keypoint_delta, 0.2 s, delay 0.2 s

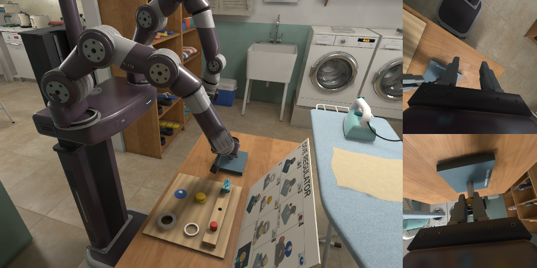R 115 554 773, 23 71 67, -95 0 32, 17. L -1 448 916, -26 96 8, -5 -10 99, 46. Base. Camera 1453, 1 52 86, 100 -1 0

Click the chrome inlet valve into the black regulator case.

R504503512483500506516499495 L500500500 B500500500
